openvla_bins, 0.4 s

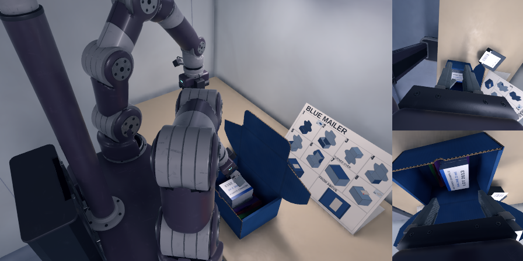R 125 149 1004, 42 50 76, -53 -54 65, 94. L -5 -100 1039, 2 76 65, 85 -35 39, 28. Base. Camera 951, -3 -75 -66

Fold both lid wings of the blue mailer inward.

139 128 109 115 113 126 244 137 129 131 128 128 128 76 128 128 128
